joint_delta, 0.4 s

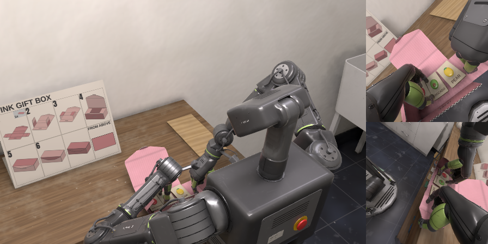R joints 112 25 -145 112 -64 17 153, 374 -87 24, -5 -18 -98, 10 98 -18, 29, tips 15 16 125, 15 77 125, 6 44 74, -10 40 66, -21 39 59. L joints 43 30 -63 120 27 -93 62, 411 66 27, -12 1 -99, -98 13 12, 22, tips 15 -21 124, 15 -72 125, 6 -43 75, -10 -40 66, -21 -39 60. Torso joints 451. Base. Camera -503 637 1166, 66 -46 -60, -54 -84 5

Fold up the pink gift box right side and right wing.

R438604585514518488404499t500501499i500501500m500500500r500500500l500500501 L497499497490503503497507t500500500i499486501m500500499r500500500l500499500 B500500500
